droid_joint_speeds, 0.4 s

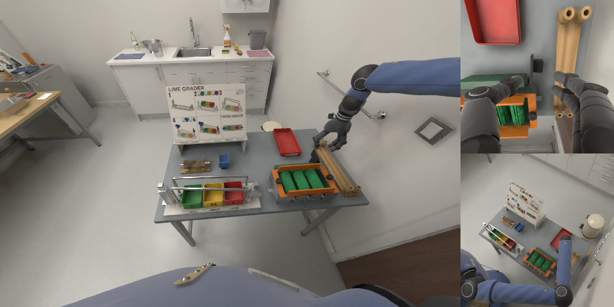R joints 114 52 -129 100 -69 11 -139, 762 -442 159, 0 0 -100, 8 -100 0, 56, tips 0 -40 176, 15 38 178, -15 38 178. Torso joints 730. Base. Head 6 48. Camera 135 0 744, 67 7 -74, 10 -99 -1

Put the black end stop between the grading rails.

[-0.24, 0.01, 0.10, -0.07, 0.08, -0.14, -0.04, 0.63, 0.000, 0.000, 0.000, 0.000, 0.000, 0.000, 0.000, 0.000, 0.000, -0.002, 0.000, 0.000, 0.000, 0.00, 0.00]
